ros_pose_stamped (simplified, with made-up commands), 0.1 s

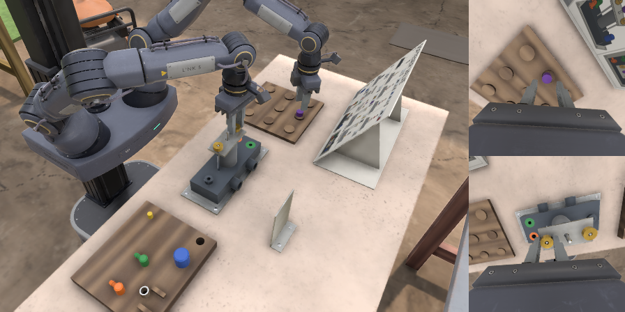R 510 38 149, 0 0 -100, -12 -99 0, 25. L 580 320 71, 0 0 -100, 71 -70 0, 37. Base. Camera 890 -570 806, -36 57 -73, 84 54 1
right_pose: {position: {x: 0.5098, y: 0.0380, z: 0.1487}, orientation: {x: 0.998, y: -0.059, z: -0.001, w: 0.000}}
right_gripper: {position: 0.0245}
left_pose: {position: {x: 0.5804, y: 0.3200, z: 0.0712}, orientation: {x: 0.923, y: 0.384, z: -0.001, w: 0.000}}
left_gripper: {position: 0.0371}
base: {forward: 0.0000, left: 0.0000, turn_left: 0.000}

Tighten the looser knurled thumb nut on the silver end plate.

right_pose: {position: {x: 0.5098, y: 0.0385, z: 0.1483}, orientation: {x: 0.957, y: -0.290, z: -0.002, w: 0.000}}
right_gripper: {position: 0.0141}
left_pose: {position: {x: 0.5804, y: 0.3203, z: 0.0711}, orientation: {x: 0.923, y: 0.384, z: -0.001, w: 0.000}}
